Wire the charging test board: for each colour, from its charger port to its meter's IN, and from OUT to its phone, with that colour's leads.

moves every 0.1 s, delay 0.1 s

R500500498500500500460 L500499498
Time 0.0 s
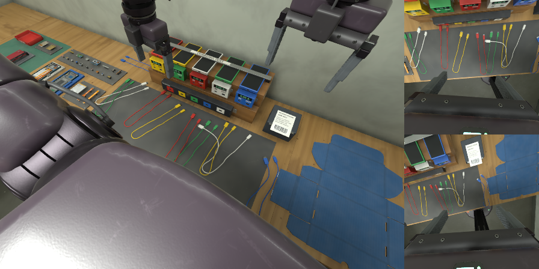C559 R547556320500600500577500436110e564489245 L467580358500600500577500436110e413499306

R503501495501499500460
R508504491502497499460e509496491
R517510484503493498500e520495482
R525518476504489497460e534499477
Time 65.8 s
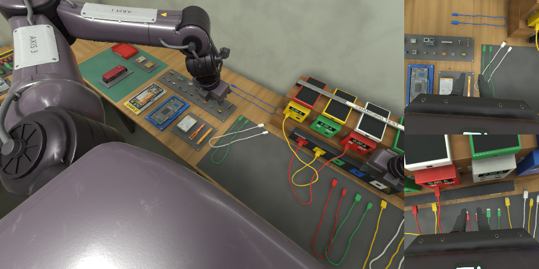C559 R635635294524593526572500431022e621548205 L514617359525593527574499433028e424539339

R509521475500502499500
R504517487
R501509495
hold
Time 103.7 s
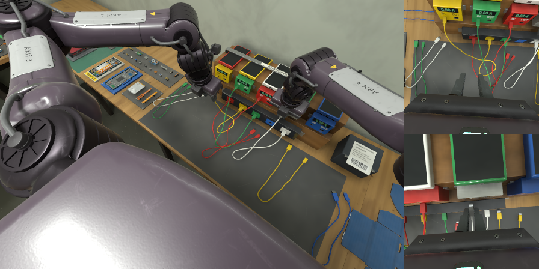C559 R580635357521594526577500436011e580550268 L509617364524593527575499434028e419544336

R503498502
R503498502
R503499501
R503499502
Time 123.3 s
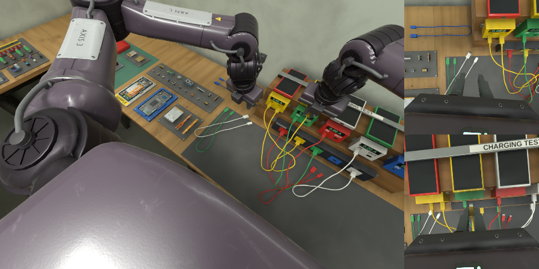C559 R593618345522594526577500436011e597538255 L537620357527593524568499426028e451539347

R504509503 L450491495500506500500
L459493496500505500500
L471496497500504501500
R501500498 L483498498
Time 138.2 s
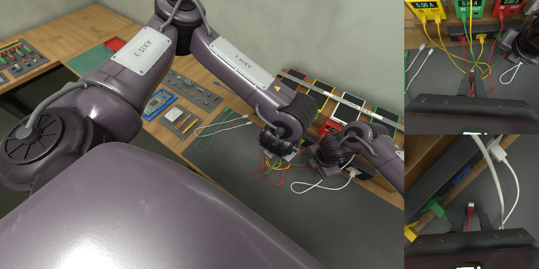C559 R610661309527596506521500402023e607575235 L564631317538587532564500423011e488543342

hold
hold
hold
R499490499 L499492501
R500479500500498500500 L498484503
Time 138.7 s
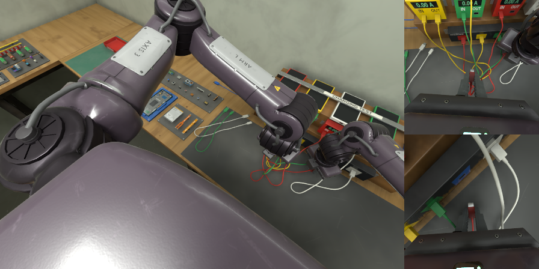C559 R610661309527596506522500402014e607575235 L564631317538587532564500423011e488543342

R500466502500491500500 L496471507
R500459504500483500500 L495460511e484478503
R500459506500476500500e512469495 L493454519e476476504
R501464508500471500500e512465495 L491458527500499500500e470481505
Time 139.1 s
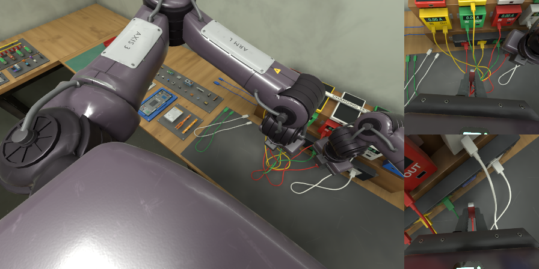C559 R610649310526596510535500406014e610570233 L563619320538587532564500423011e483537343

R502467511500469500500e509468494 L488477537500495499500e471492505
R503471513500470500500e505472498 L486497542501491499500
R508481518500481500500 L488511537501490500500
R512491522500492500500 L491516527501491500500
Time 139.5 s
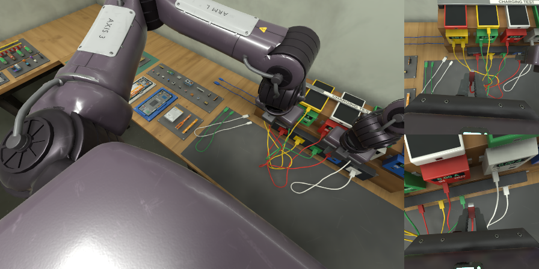C559 R612634315519596520572500431014e615556231 L559609336536586535570500428011e471532346

R510503517 L493514518501494500500
R506509508 L495507510500496499500
R502507501 L497502503
R500502499
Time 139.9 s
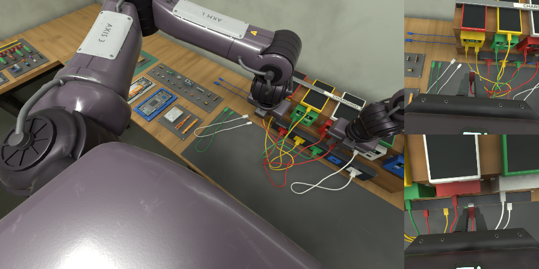C559 R616634322517596521577500436014e612555235 L556614344533586538576499436011e468536346

hold
hold
hold
hold
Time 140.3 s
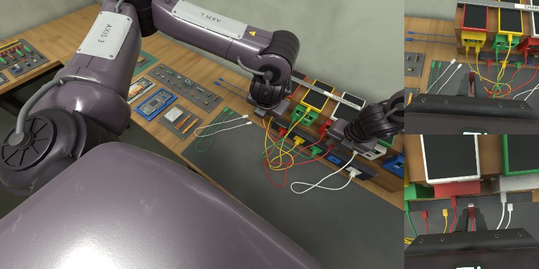C559 R616635322518596521577500436014e612555235 L556615345533586539577499436011e468536347

R501499501
R503498503500499500500
R504498505
R503499505
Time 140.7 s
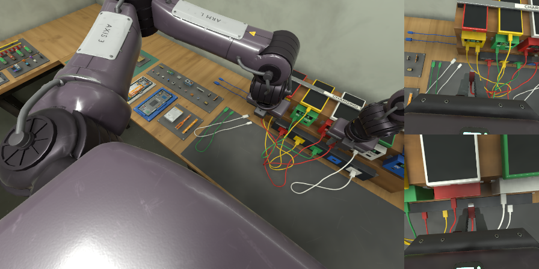C559 R617635323518596521577500436014e612555236 L556615345533586539577499436011e468536347

R503500503
R503499502
R502499503
R502499504
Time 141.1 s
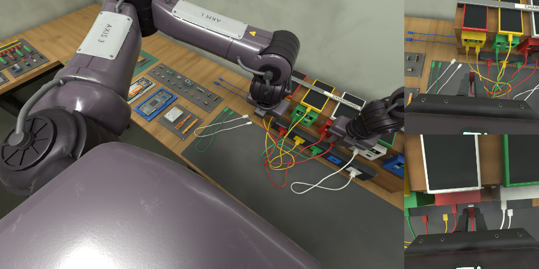C559 R619635325517596521577500437014e611555237 L556615345533586539577499436011e468536347

R503498504
R504498504
R505498505
R506499506 L500500500
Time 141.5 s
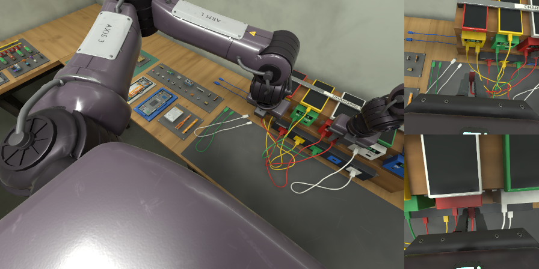C559 R620635327517596520578500437014e610555240 L556614345533586539577499436011e468536347

R506499507
R506498507
hold
hold
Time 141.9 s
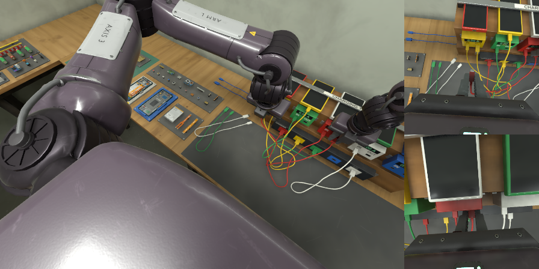C559 R621635328516597520577500437014e609555243 L556614345533586539577499436011e468536348

hold
R503499503503500498511
R500499499
hold
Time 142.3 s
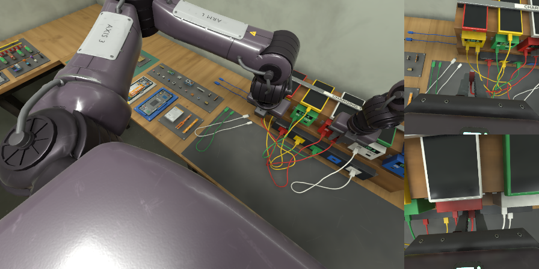C559 R621635328517597520577500437014e609555242 L556615345533586539577499436011e469536347

R499497498 L500498500
R498491495 L504496505501500500500
R495485488501499500500 L510495513501500501500
R494479475501495500500e514491474 L521495525
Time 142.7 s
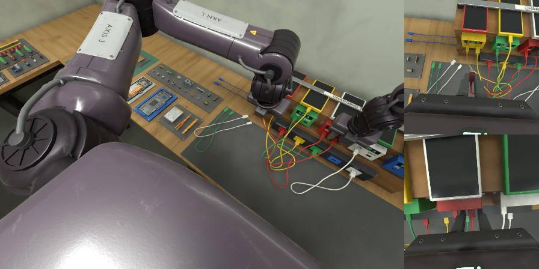C559 R620634327518596521577500437025e610555239 L557614346533586539577500436011e468536346

R494476462501490499500e519488460 L530496535
R496478453502487499500 L531506535
R496483449502485499503 L526517530
R497486447502484499500 L516519520
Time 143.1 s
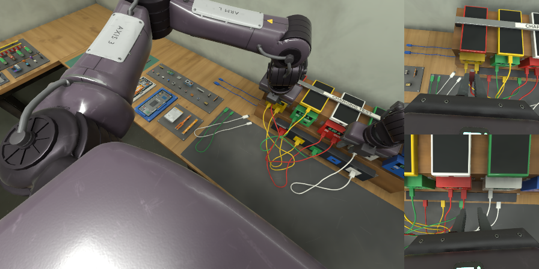C559 R618625312516595526585500447025e618551222 L568615360532586539577501436011e475537345

R497488447502484499500 L507516511
R497489447502484499500 L502509504
R497490449502484500500 L499502500500499500500
R498491456502486500500 Le505498498
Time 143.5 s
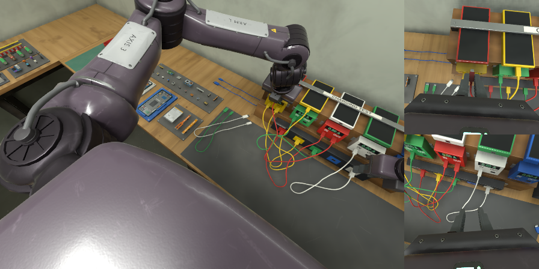C559 R617620290511594532595500469028e620550194 L573622366532586539577501436011e479541345

R498494465501488500500 L499499500500500500500
R498496476501491500500 L499500500
R499497486501495500500
R498498494500497500500
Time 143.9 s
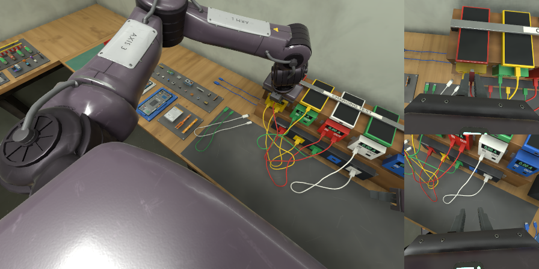C559 R616616274505593536599500486028e616549176 L573621366532586539577501436011e480540345

hold
hold
hold
L499499502
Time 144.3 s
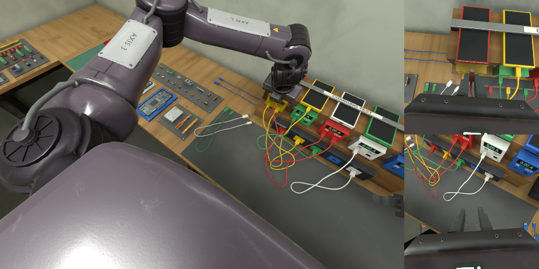C559 R616616273503593537599501489028e615549173 L573621366532586539577501436011e480540345

L500498504500500499500
L501499504
L501499504
L501499503
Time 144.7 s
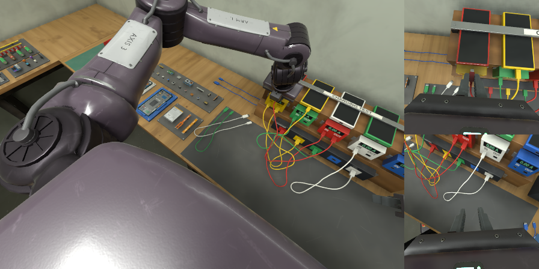C559 R616616273503593537599501489028e615549174 L574621367532586539577500436011e480540345

L501499503
L501499503
L502499504
L502499505
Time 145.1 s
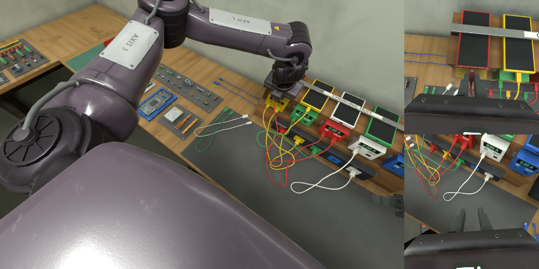C559 R616616273503593537599501489028e615549174 L575621369532586539577500436011e481541345

L502499505
L504499507
L505499508
L506499509
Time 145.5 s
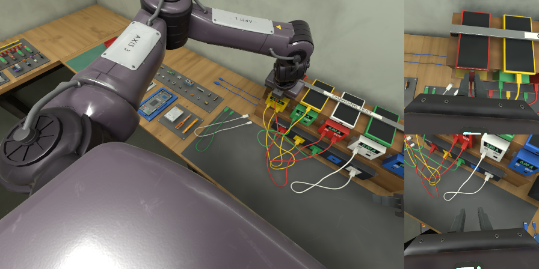C559 R617616273504593537599500489028e616549175 L576621370532587538577500436011e483541345

L506499510
hold
R500500501 L504499508
hold
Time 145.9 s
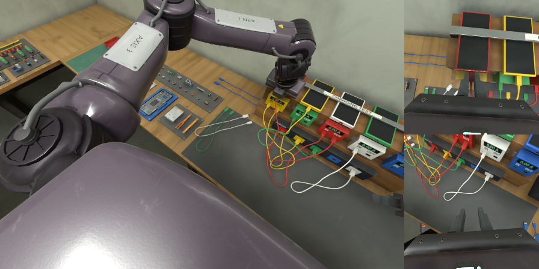C559 R617616273504593537599501489028e616549175 L577621371531587538577500436011e484541345

hold
L501499504501500498511
L499499500
L498499499
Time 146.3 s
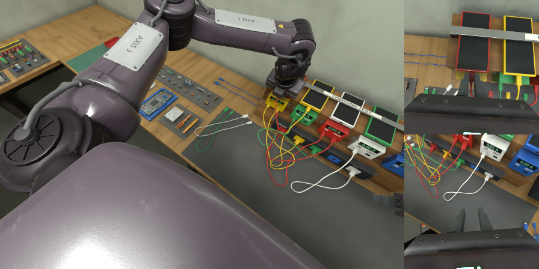C559 R617616273503593537599501489028e616549175 L577621371531587538577500436011e484541345

R498499500 L497498499
R498504504 L494492496
R498510511499500499500e506500518 L489485492e493491501
R499518521e510502530 L477481487499500501500e484487503
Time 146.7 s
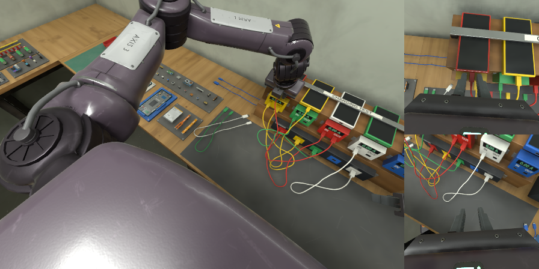C559 R616617274503593537599501489028e615549174 L576620370532587538577500436022e481541345

R500523528498499500500 L465483483496500503500e474490505
R499520524 L455490482494500504500e469493505
R499512515 L451498482494499504506e467497504
R498505505500500499500 L454502483495499504500e469501503
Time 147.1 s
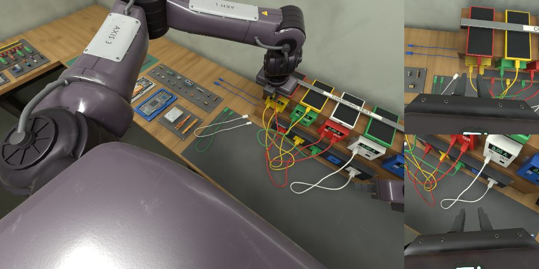C559 R617627284503594534600501490028e619551187 L562614363529589534577499436022e470536347

R498500500 L463502486496500504500e476502502
L474503490496500504500e485502501
L485503494e493501500
L493501498
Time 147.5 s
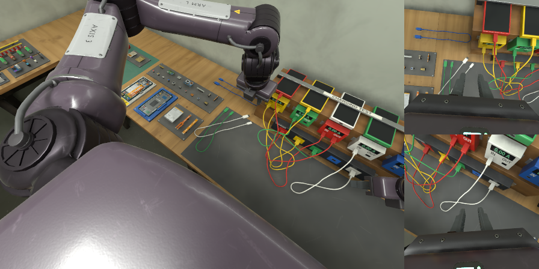C559 R617628285504594534600500490028e620552189 L547615358524593529577499437028e459536348

hold
hold
hold
R499497499 L499497499
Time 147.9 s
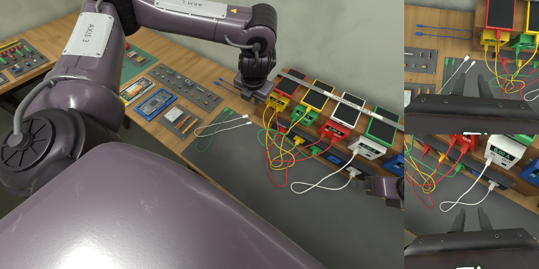C559 R617628285504594534600500490028e619552189 L545615357523593528577500437028e457536347

R499490499e500491503 L499491499e503491500
R499482499e501482503 L499483499e503482500
R499477499e501479503 L499477499e502479500
R499476499e501481503 L498475499e502481500
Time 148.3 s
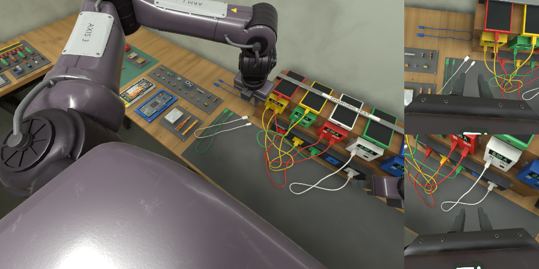C559 R617627285504594534600500490028e619551188 L545615357523593528577500437028e457535347

R499477500e501481503 L499477500e502481500
R499483500e501483504 L499484500e503483500
R499492500e501488504 L499492500e503489501
hold
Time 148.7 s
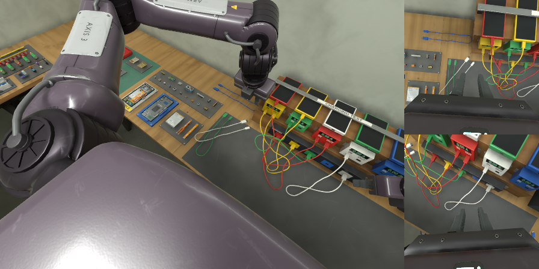C559 R617626285504594534600500490028e619551189 L545613357524593528577500437028e457535347

L499500499
hold
hold
hold
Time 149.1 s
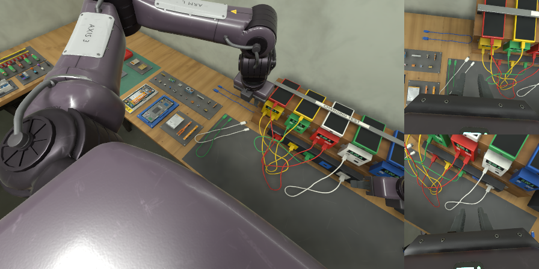C559 R617628285504594534600500490028e619552189 L545615357523593528577500437028e457536347

B500497500
B499492500
B498485500
B498478500
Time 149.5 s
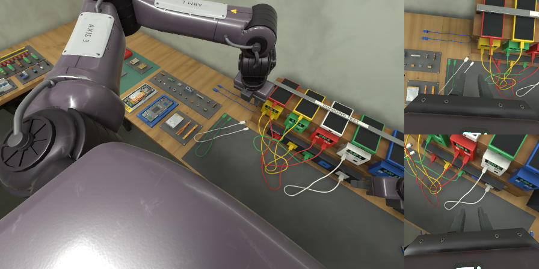C559 R617628285504594534600499490028e620551188 L545615357524593528577499437028e457536347

B497471500
B496466500
B496461500
B495456500
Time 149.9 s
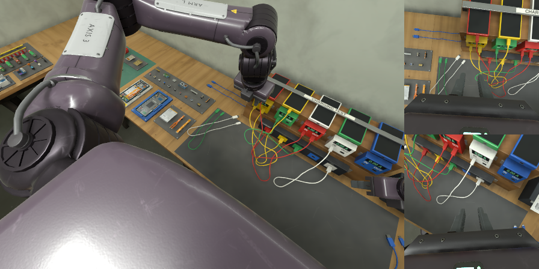C559 R617628285504594534599500490028e618551190 L545615357524593528577500437028e456536349

B494451500
B494448500
B494444499
B494441499
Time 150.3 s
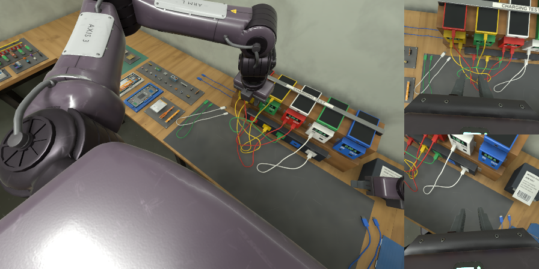C559 R617628285504594534600500490028e618552191 L545615357524593528577499437028e455536349

B493439500
B493438500
B493436500
B493436500
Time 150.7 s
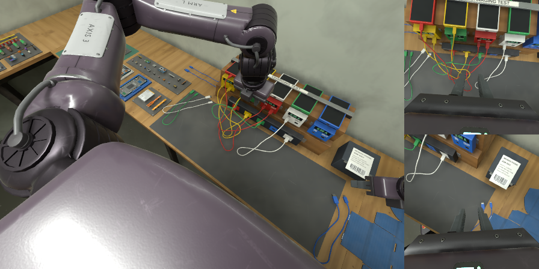C559 R617628285504594534600500490028e617552191 L545615357523593528577500437028e455536350

R499499499 B493437500
B493438500
B494439500
B494442500
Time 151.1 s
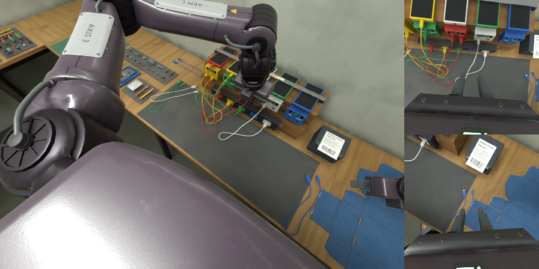C559 R617628285504594534600500490028e617551191 L545615357523593528577500437028e455536350

B494445499
L498500500499500500500 B494449499
B495452500
B495457500
